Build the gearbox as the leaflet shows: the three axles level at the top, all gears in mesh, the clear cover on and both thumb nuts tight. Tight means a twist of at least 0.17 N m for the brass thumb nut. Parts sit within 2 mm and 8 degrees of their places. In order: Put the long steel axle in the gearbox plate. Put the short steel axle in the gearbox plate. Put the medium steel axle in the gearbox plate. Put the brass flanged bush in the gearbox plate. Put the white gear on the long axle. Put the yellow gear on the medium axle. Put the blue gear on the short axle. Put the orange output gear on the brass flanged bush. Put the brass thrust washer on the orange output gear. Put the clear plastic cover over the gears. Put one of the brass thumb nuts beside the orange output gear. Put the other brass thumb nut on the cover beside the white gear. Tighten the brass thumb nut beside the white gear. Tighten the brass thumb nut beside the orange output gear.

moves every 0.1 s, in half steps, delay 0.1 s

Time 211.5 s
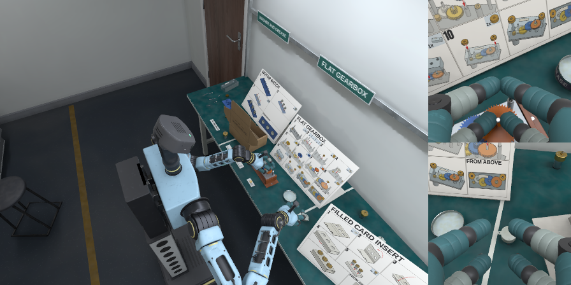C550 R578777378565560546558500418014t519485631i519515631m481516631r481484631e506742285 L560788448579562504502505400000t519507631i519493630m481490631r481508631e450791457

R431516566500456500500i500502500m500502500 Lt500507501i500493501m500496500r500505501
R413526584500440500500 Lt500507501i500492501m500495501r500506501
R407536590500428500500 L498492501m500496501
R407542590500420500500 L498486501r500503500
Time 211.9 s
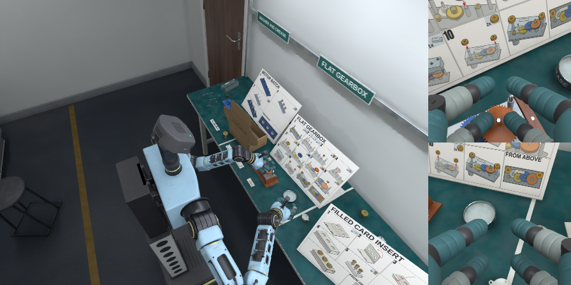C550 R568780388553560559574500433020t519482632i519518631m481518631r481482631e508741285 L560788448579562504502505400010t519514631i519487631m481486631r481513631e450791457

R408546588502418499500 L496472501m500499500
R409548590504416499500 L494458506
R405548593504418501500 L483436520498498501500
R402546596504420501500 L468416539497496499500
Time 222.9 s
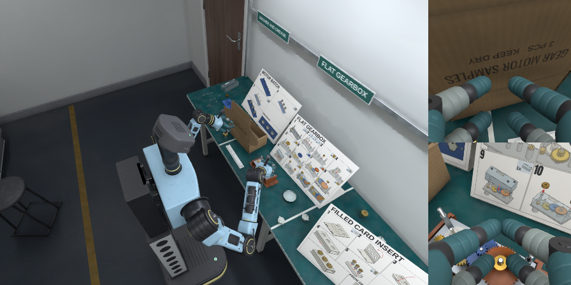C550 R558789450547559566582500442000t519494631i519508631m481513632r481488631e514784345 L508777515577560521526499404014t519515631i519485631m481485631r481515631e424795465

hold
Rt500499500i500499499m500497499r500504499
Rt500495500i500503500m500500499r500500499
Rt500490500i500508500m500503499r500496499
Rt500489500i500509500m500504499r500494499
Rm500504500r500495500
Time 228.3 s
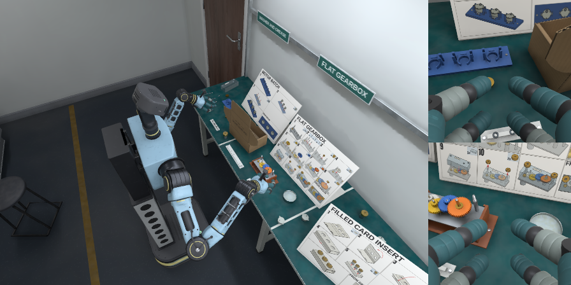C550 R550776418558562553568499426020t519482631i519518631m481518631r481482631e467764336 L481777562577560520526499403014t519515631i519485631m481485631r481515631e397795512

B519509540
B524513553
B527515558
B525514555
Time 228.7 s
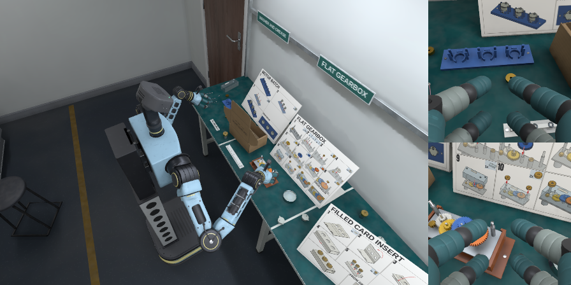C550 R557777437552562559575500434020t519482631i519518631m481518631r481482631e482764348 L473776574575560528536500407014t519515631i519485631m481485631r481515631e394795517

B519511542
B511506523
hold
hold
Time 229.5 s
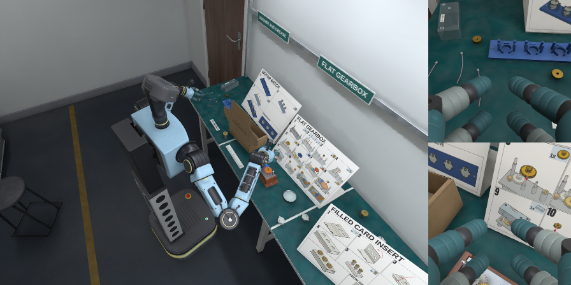C550 R561777464544562565583500444020t519482631i519518631m481518631r481482631e498764366 L461777589571560537547500412014t519515631i519485631m481485631r481515631e390795522

hold
R498500501500498500500i500499500r500501500
R500504508496492501500t500504500i500495500m500496500r500505500
R505512523493484504500
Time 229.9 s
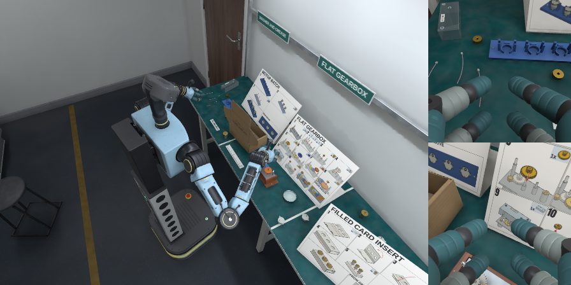C550 R561777464544562565583500444020t519482631i519518631m481518631r481482631e498764366 L461777589571560537547500412014t519515631i519485631m481485631r481515631e390795522

R512526544484466509500t500504500m500496500r500505500
R517536562476450512500t500504500i500495500m500496500r500505500e595454550
R518542570468438512500t500504500m500496500r500505500e602476583
R511542574464430511500t500504500i500495500m500496500r500505500
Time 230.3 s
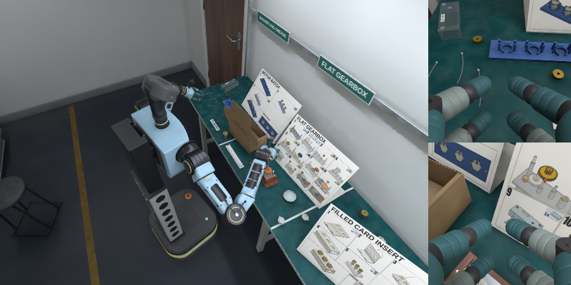C550 R562780470532568566590500456010t519486631i519513631m481514631r481487631e507759369 L461777589571560537547500412014t519515631i519485631m481485631r481515631e390795522

R499536571467434508500t500504500i500495500m500496500r500505500
R489532564472440505500t500504500i500495500m500496500r500505500
R483532558477450501500t500504500i500496500m500496500r500504500
R479538555479456500500t500504500i500497500m500496500
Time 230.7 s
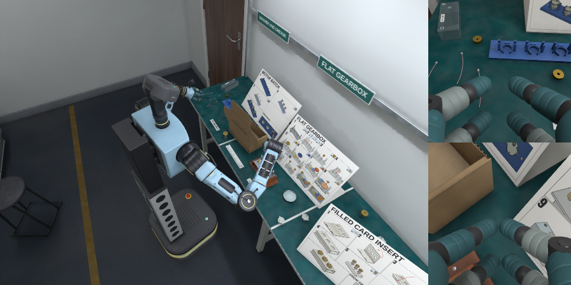C550 R563787481506580560599500489000t519491631i519507631m481509631r481493631e519761386 L461777589571560537547500412014t519515631i519485631m481485631r481515631e390795522

R479540555481460500500t500501499i500498499m500498499r500502499
R479544553482462497500t500502500i500496499m500497499r500504499
R481542548484466497500t500502499
R484538541486470496500m500497499
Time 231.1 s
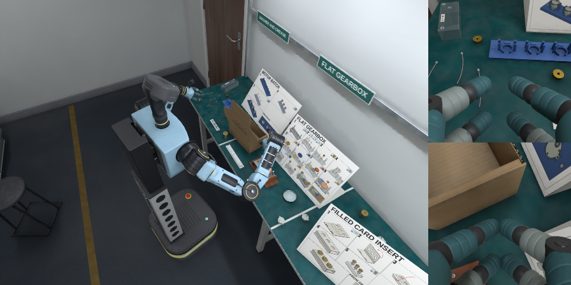C550 R560794489493586551599500513000t519493631i519506631m481508631r481494631e523763399 L461777589571560537547500412014t519515631i519485631m481485631r481515631e390795522

R488526527
Ri500496498
hold
hold
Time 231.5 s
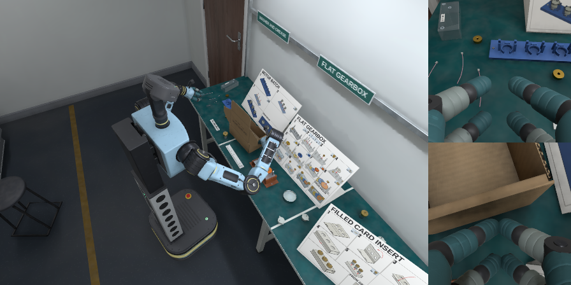C550 R558799495488589544597500525000t519493631i519506632m481508631r481495632e524764406 L461777589571560537547499412014t519515631i519485631m481485631r481515631e390795522

hold
R498498501
R495498504
R494498508
R491498511
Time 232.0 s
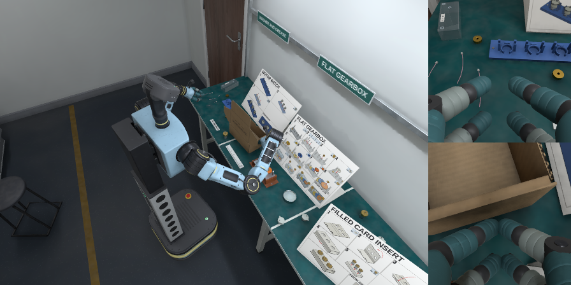C550 R558799495488589544597500525000t519493631i519506631m481508631r481495632e524764407 L461777589571560537547499412014t519515631i519485631m481485631r481515631e390795522

R492500513
R493500513500498500500
R498498513500496500500
R500498515500494500500
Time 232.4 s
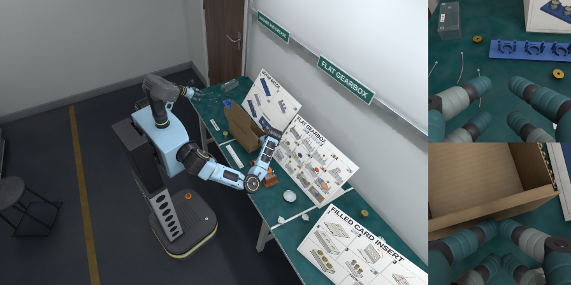C550 R557799497488589544597500526000t519493631i519506631m481508631r481495632e524764408 L461777589571560537547499412014t519515631i519485631m481485631r481515631e390795522

R501498516500492500500
R501498516500492500500
R500500515500492500500i500497499
R500498515499492498500
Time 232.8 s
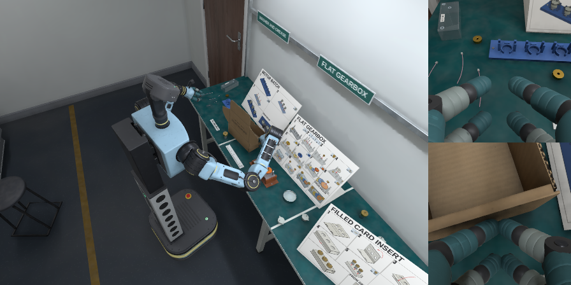C550 R557799499486589543596500529000t519493631i519506631m481508631r481495632e525764411 L461777589571560537547500412014t519515631i519485631m481485631r481515631e390795522

R500498515499492498500
R502498514499492498500t500501499
R503498516500492500500
R503498516500492500500
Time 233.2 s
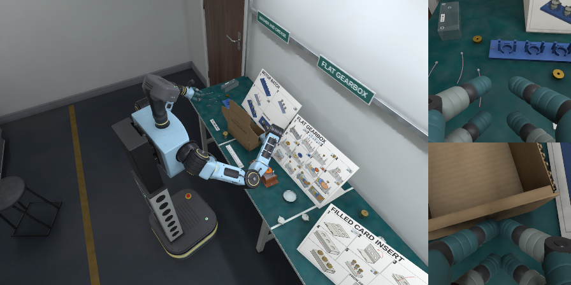C550 R557799501485589542594500533000t519493631i519506632m481508631r481495632e525763414 L461777589571560537547499412014t519515631i519485631m481485631r481515631e390795522

R501500516500492500500
R500498515500492500500t500502500i500496499
R500498515500492500500
R502498514500492500500
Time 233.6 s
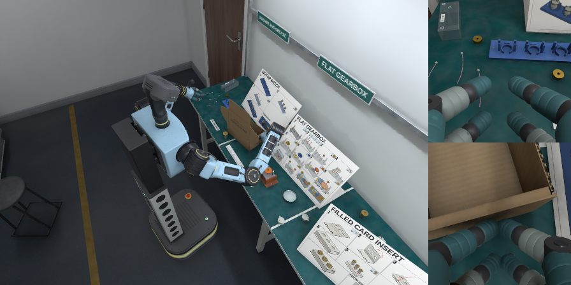C550 R558799504483589542593500538000t518492631i519506632m481508631r481495632e526762418 L461777589571560537547499412014t519515631i519485631m481485631r481515631e390795522

R502498514
R503498516502494499500
R500500515502492499500t500503499r500504498
R502500514500492500500
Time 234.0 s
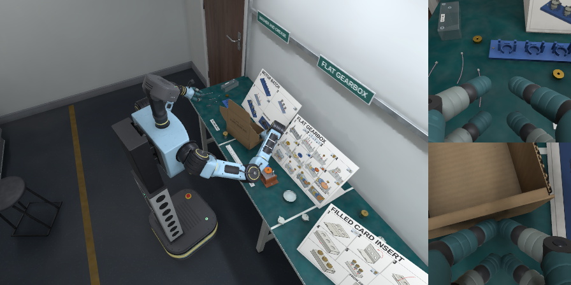C550 R559799506481589541591501541000t518492631i519506632m481508631r481495632e526762421 L461777589571560537547499412014t519515631i519485631m481485631r481515631e390795522

R500498515499492498500
Ri500496498
hold
R499498503t500502499i500497498
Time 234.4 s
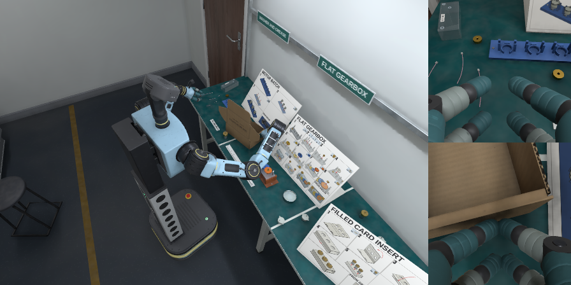C550 R559799509479589540589500545000t518493631i519506632m481508631r481495631e526760424 L461777589571560537547499412014t519515631i519485631m481485631r481515631e390795522

hold
hold
hold
R500498500500498500500
R503498503500496500500
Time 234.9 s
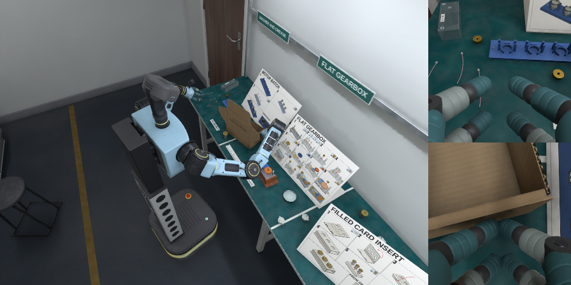C550 R559799509480589540589500545000t518493631i519506631m481508631r481495631e526760425 L461777589571560537547499412014t519515631i519485631m481485631r481515631e390795522

R507500508500494500500
R507500510500492500500r500503499
R508500512500492500500
R507498510502492499500
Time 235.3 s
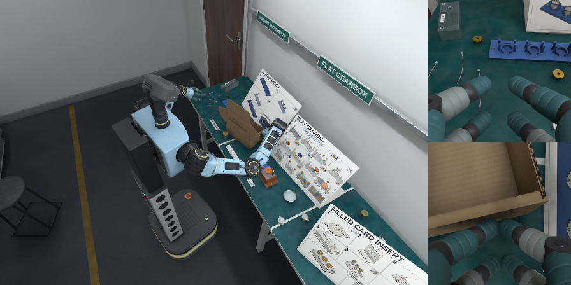C550 R560799510478589539588500548000t518493631i519506631m481508631r481495631e526759427 L461777589571560537547499412014t519515631i519485631m481485631r481515631e390795522

R505498509502492499500
hold
R501498502500498500500
hold
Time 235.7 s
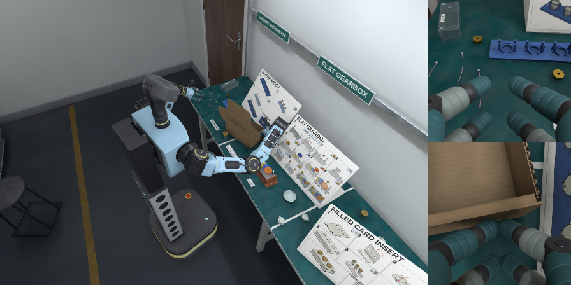C550 R561799512477589539586500552000t518493631i519506631m481508631r481495632e526758430 L461777589571560537547499412014t519515631i519485631m481485631r481515631e390795522

hold
hold
R498468488499512498500
R501438477497524499500
R505408463499536498500
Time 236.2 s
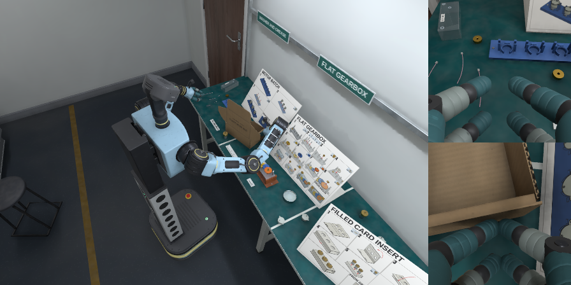C550 R561799512477589539586500551000t518493631i519506631m481508631r481495632e527758430 L461777589571560537547499412014t519515631i519485631m481485631r481515631e390795522

R510394451503546501500
R518398438508552504500
R529410426516556505500
R539436412526560504500e494508387
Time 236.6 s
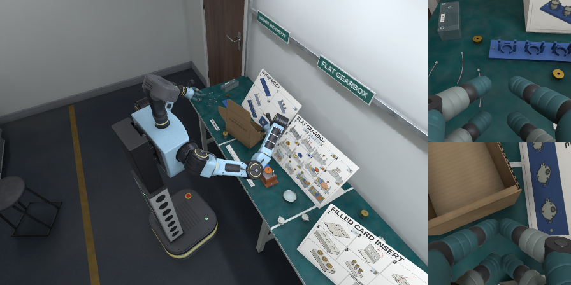C550 R563784506487589544595499530000t518493631i519506631m481508631r481495632e529757421 L461777589571560537547499412014t519515631i519485631m481485631r481515631e390795522

R544464400537562503500
R541492391542562501500
R531510385546562498500
R510516386542560495500
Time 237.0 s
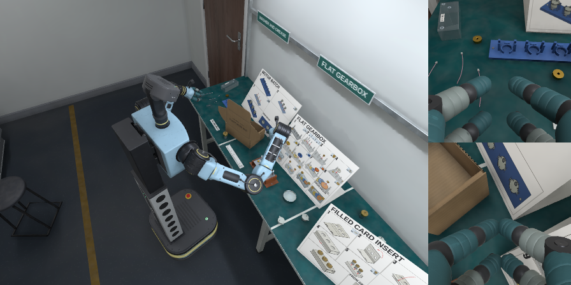C550 R570776492502580560600499498000t518493631i519506631m481508631r481495632e526759401 L461777589571560537547499412014t519515631i519485631m481485631r481515631e390795522

R487514393537558492500
R462506405527554492500e408480361
R442498422518550492500e409486392
R434490437511544494500
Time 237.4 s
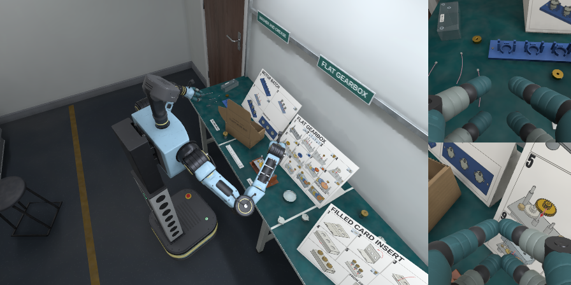C550 R571779475526566571594500465000t518493631i519506631m481508631r481495632e513760376 L461777589571560537547499412014t519515631i519485631m481485631r481515631e390795522

R435486447505538496500
R454488462501526497500
hold
hold
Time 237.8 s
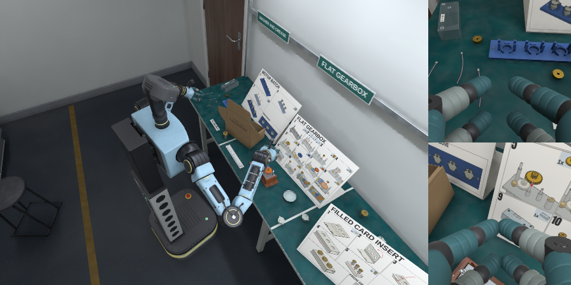C550 R562777466542562567585500447000t518493631i519506631m481508631r481495632e501761366 L461777589571560537547499412014t519515631i519485631m481485631r481515631e390795523

hold
hold
hold
hold
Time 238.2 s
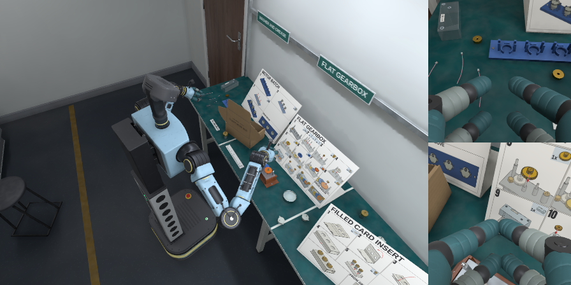C550 R561777465544562565583500444000t518493631i519506631m481508631r481495632e499762365 L461777589571560537547500412014t519515631i519485631m481485631r481515631e390795523

B500504498
B500510495
B500518491
B500525487
B500532483
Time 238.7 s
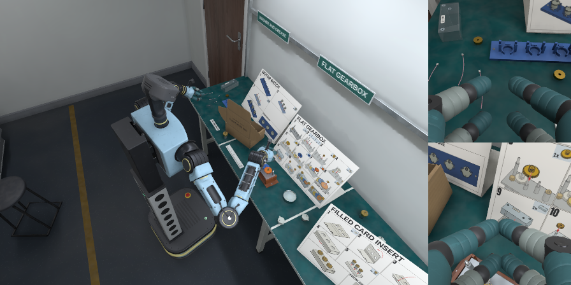C550 R559777465545562565582500443000t518493631i519506631m481508631r481495632e496762367 L461776591571560536546500411014t519515631i519485631m481485631r481515631e388795526

B500539480
B501545477
B501550473
B501556470
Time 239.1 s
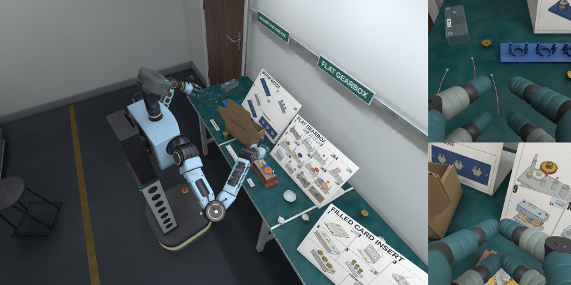C550 R549777471549562561578500438000t518493631i519506631m481508631r481495632e476762378 L459777603573560531540500408014t519515631i519485631m481485631r481515631e382795545

B501561468
B501565467
B502568465
B502570463
